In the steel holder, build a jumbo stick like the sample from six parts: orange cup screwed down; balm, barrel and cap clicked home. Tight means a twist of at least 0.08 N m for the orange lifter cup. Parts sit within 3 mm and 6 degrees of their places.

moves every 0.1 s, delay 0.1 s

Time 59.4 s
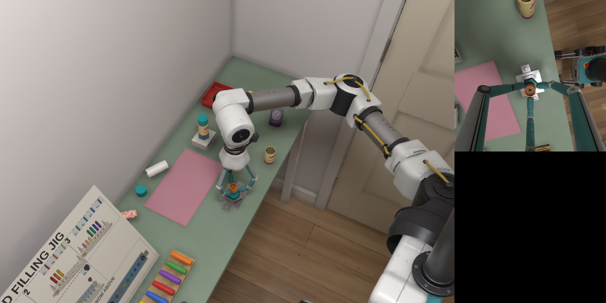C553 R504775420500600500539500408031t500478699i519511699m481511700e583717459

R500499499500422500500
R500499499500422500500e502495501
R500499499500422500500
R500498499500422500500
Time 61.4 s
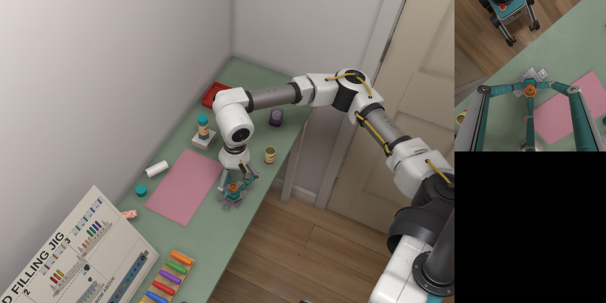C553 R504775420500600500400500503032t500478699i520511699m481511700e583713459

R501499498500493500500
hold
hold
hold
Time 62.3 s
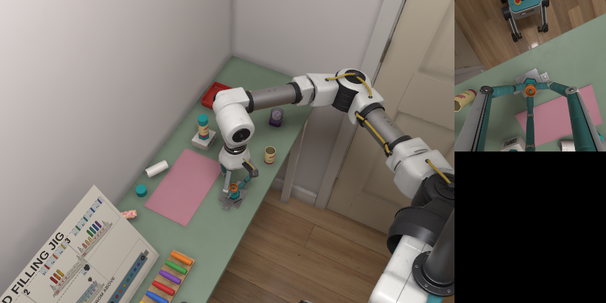C553 R504775420500600500401500486023t500482700i516510699m484509700e584713459

R500500499500505500500t500503499i496498499m504497498
R500500499500518500500t500508497i491495497m510494496
R500500499500536500500t500510497i490494496m511493496
R500500498500554500500
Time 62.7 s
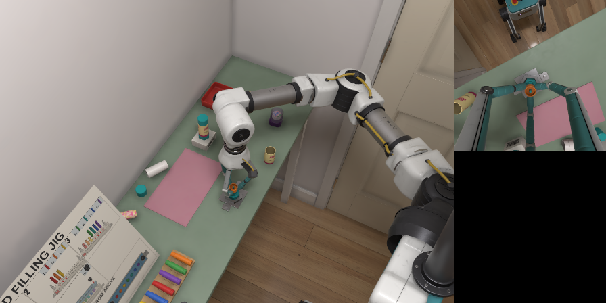C553 R504775420500600500400500493021t500483699i515508700m486508699e584713459

R500500498500567500500
R500500498500574500500i490496496m510492496
R500500499500577500500t500510497i488495496m511491496
R500500499500577500500t500511496i487494495m513490495e500500500
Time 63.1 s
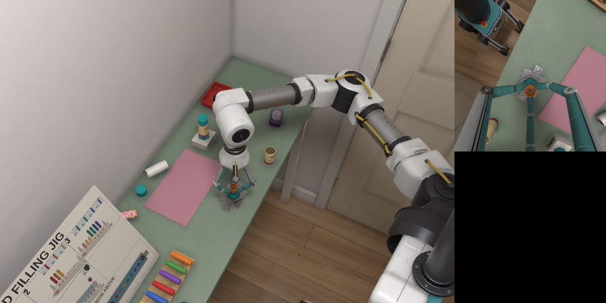C553 R504776420500600500418500557020t500484699i515508699m486509699e583714459

R500500499500577500500t500513496i485493495m515489494
R500500499500578500500
R500500499500578500500t500512496
R500500499500578500500m514489494
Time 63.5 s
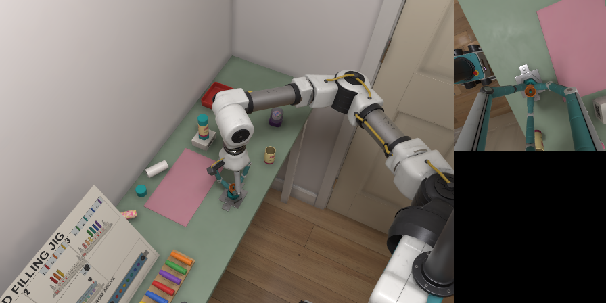C553 R504776420500600500490500599020t500484699i514508699m486509699e583714459

R500500498501578500500
R500500498501578500500
R501500498501578500500
R501500499500577500500
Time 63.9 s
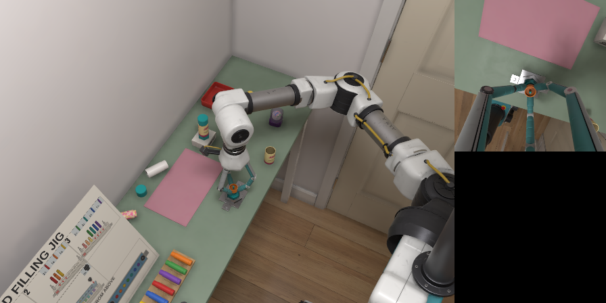C553 R504776420500600500570500572020t500484699i514508699m486508699e583715459

R501500499500577501500
R500500499500578501500e502502501
R500500499500578500500
R500500499500578500500
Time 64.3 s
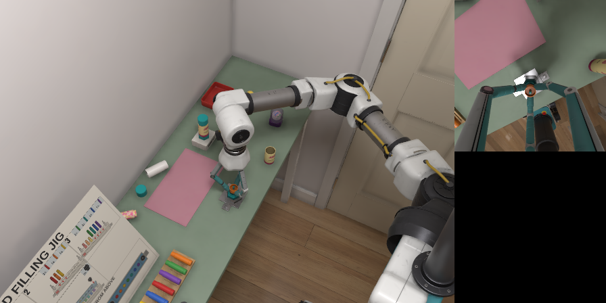C553 R504777420500600500600500493020t500484699i514508699m486508699e583717459

R500500499500578500500
R500500498500578500500
R500500498500578500500m514488494
R500500498500578500500
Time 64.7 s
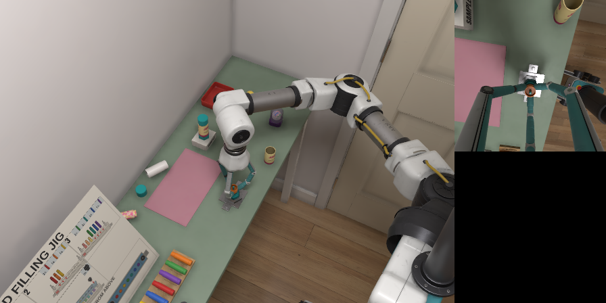C553 R504777420500600500558500419020t500484699i514508699m486509699e583717459

R500500498500578500500
R500500499500578500500e501502500
R500500499500576500500
R500500499500568500500
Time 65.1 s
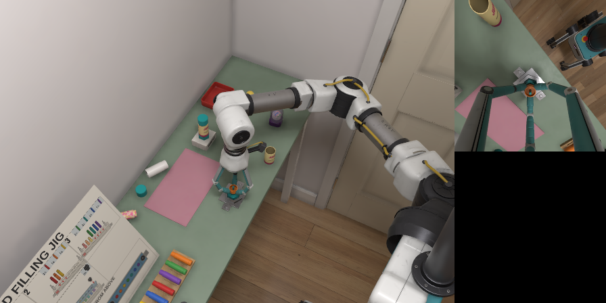C553 R504777420500600500475500403020t500484699i514508699m485508699e583719459

R500500499500556500500
R500499499500537500500
Rt500508498i491496497m510491496
hold
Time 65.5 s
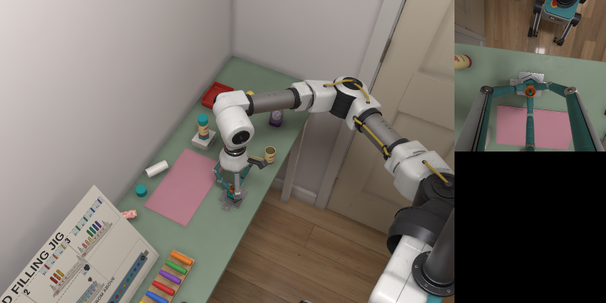C553 R504777420500600500420500440020t500484699i514508699m485508699e583719458

hold
hold
hold
Rt500504499i495498499m505496498
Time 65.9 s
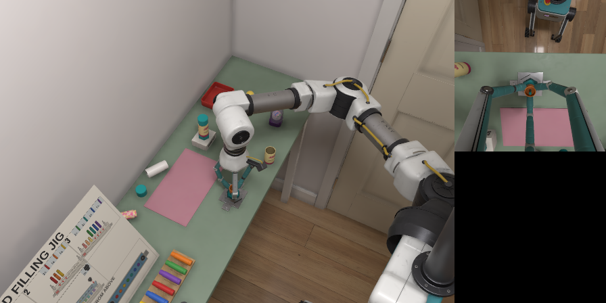C553 R504777420500600500417500445020t500483699i514509699m485508699e583719458

R500499498500499500500t500501500i500499500m500501500
R500499499500498500500t500499500i501500500m499501500
R500499499500495500500t500498500i501501500m499501500
R500499499500481500500t500498500i502501500m498500500
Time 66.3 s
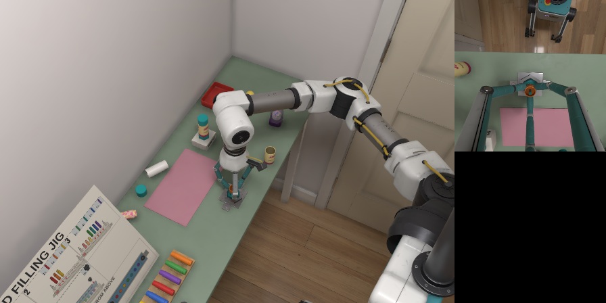C553 R504777420500600500417500444023t500482699i515509699m484509700e583719458

R500499499500465500500t500497500i502501500m498501500
R500498498501447500500i502501500m497501500
R501498498501435500500t500498500i502501500m498502500
R501498498501428500500
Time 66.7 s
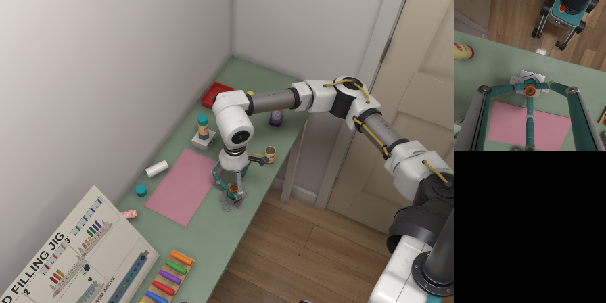C553 R504777420500600500439500421029t500479699i517510699m482510700e583719458

R501498499500425500500
R500498499500424500500
R500499499500424500500
R500499498500424500500
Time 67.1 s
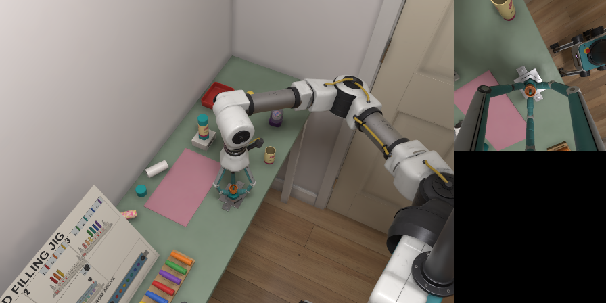C553 R504777420500600500516500401031t500478699i519511699m480511700e583718459

R500499498501424500500
R500499499501424500500
R500499499501423500500i501500500e501494501
R501499499500423499500
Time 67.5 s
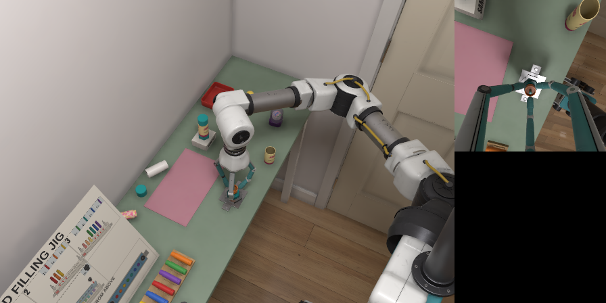C553 R504777420500600500585500447031t500478699i519511699m480511700e583717459

R501498499500423499500
R500498499500424500500
R500499498500424500500
R500499498500424500500
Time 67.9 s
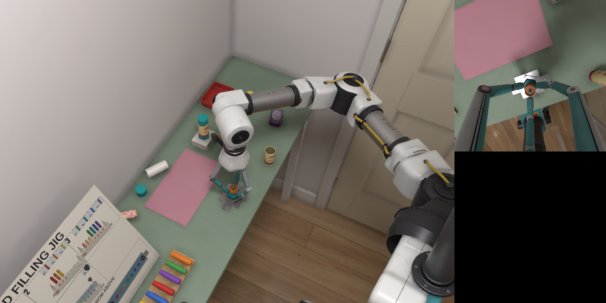C553 R504777420500600500595500530032t500478699i520511699m480511700e583716459

R500499498500424500500
R500499499500424500500
R501499499500424500500
R501499499500424500500
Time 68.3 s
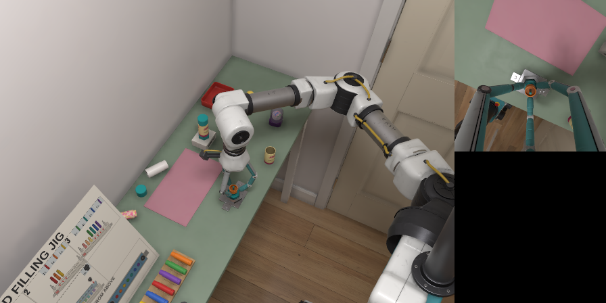C553 R504777420500600500540500592032t500478699i520511699m480511700e583715459

R500499499500423500500
R500499499500423500500
R500498499500424500500e501496500
R500498499500424500500
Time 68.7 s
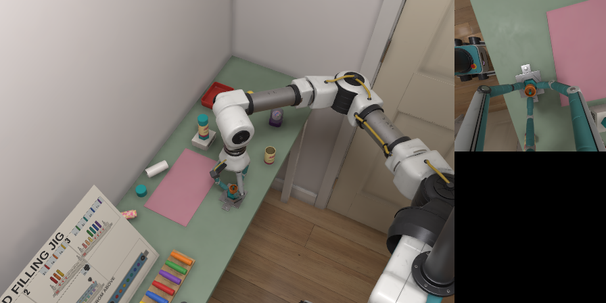C553 R504777420500600500457500590032t500478699i520511699m480511700e583715459

R500498498500425500500
R500499498501433500500
R500499499501445500500
R500499499501464500500
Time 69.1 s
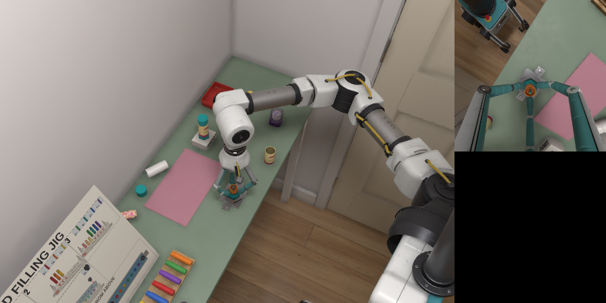C553 R504777420500600500404500529032t500478699i520511699m480511700e584714459

hold
hold
hold
hold
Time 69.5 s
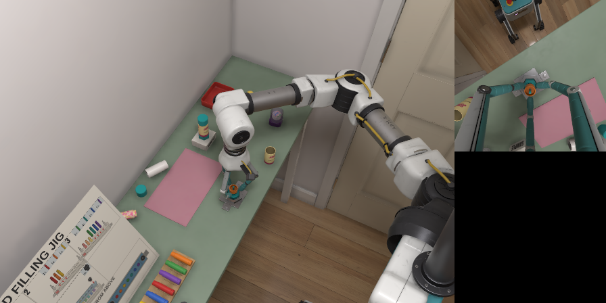C553 R504777420500600500400500498032t500478699i520511699m480511700e584713459

hold
Rt500505500i496498500m505497500
R501499498500501500500
R501500498500502500500t500505500i496498500m505498500
Rt500505500i496498500m505497500
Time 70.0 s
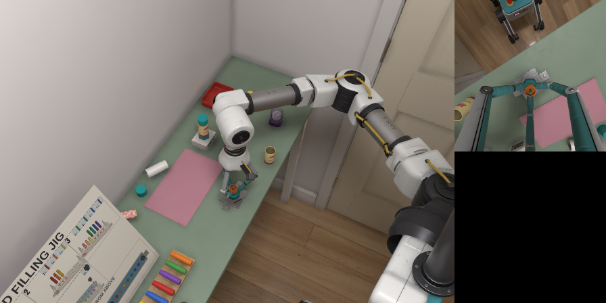C553 R504777420500600500400500498024t500482700i516509700m484509700e584713459

R500500499500503500500t500500499i499500500m501500500
R500500499500505500500t500507497i491495496m510494496
R500500499500518500500t500515494i481489492m520488491
R500500499500534500500t500521493i474485489m526485488
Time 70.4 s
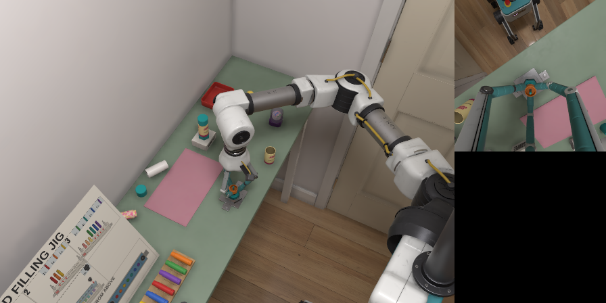C553 R504777420500600500400500502020t500484699i515508699m486508699e584714459

R500499499500551500500i474487489
R500500498500563500500t500513496i481492493m517489493
R500500498500569500500
R500500499500572500500t500513496i480490493m519488492e500501500
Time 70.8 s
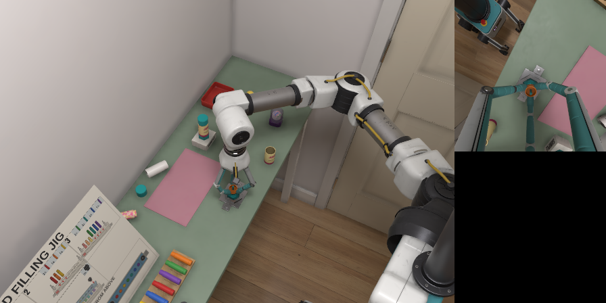C553 R504778420500600500416500555019t500485698i515508699m486508699e584714459

R500500499500573500500t500516495i478488491m522487491
R500500499500574500500t500518494i475487490m525486489
R500500499500574500500t500519493i474487489m526485488
R500500499500574500500
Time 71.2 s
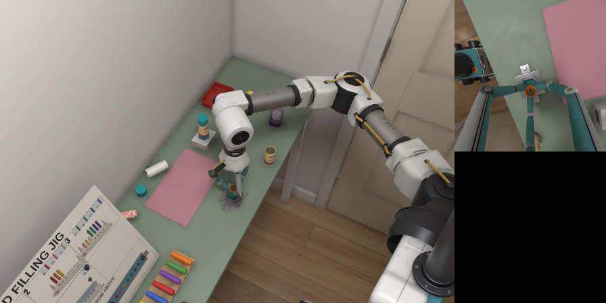C553 R504778420500600500483500599019t500485698i515508699m486508699e583715459

R500500499501574500500
R500500499501574500500
R500500499501573500500
R500500499500573501500e502502501
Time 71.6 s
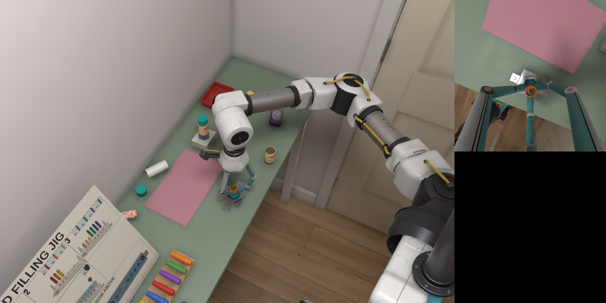C553 R504778420501600500561500579019t500485698i515508699m486508699e583716459

R500500499500573501500
R500500499500574500500
R501500499500574500500
R501500499501574500500t500518494i473488489
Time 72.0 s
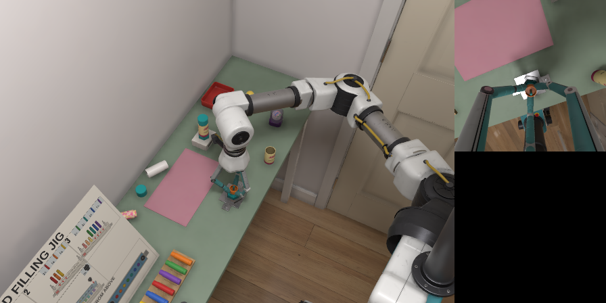C553 R504778420500600499600500509019t500485698i515508699m486508699e583717459

R501500499501574500500
R500500499500574500500
R500500498500573500500
R500500498500572500500
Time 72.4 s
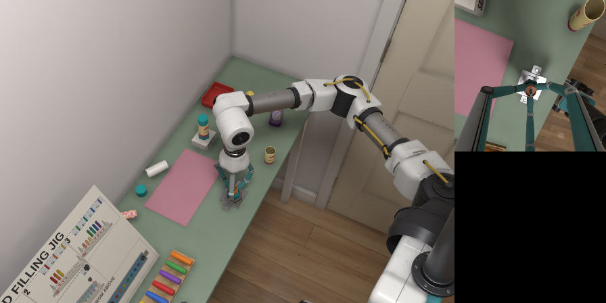C553 R504779420500600500574500433019t500485698i514509699m486508699e583718459

R501500498500564500500e501501500
R501499498500553500500
R501499499500535500500
hold
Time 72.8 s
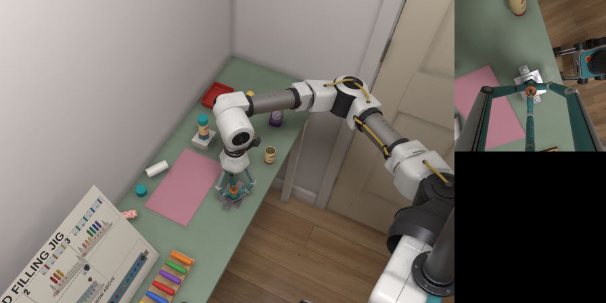C553 R504779420500600500513500401019t500485698i514509699m486508699e584719459

hold
hold
Rt500511497i481491493m519490493
Rt500513496i478490491m521488491
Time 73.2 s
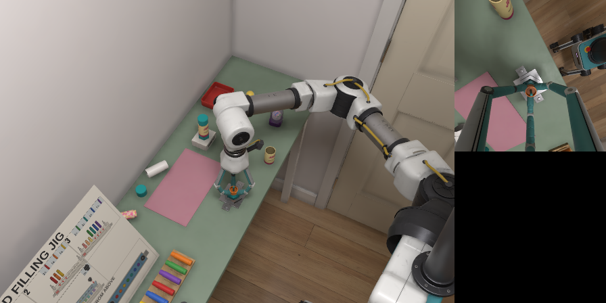C553 R504779420500600500503500400019t500485698i515509699m486508699e584719459

R500499498500504500500t500515495i475488490m524486489
R500499498500511500500t500513496i479491492m520489491
R500499498500518500500t500512497i480492493m519489492
R500499499500522500500
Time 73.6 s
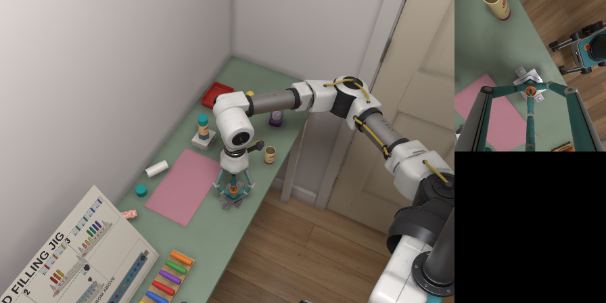C553 R504779420500600500497500400019t500485698i515508699m487509699e584719459

R500500499500524500500
R500500499500524500500
R500500498500524500500t500515495i477490491m519486491
R500500498500524500500t500517494i474489489m521484490
